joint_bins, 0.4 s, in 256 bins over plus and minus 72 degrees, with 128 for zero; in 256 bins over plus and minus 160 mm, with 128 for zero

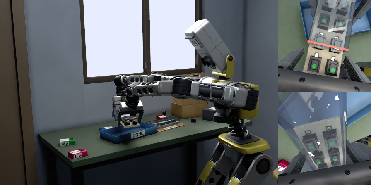R joints 94 58 -87 89 -75 88 121, 479 -283 127, -1 26 -97, -100 0 0, 89. L joints 102 -6 -105 61 -57 57 149, 481 -176 130, 0 -48 -88, -100 0 0, 99. Torso joints 334. Base. Camera 910 1453 557, -28 -95 -16, -96 29 -3

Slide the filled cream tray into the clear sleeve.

128 128 128 128 128 128 128 201 130 147 125 149 126 124 128 230 128 128 128 128
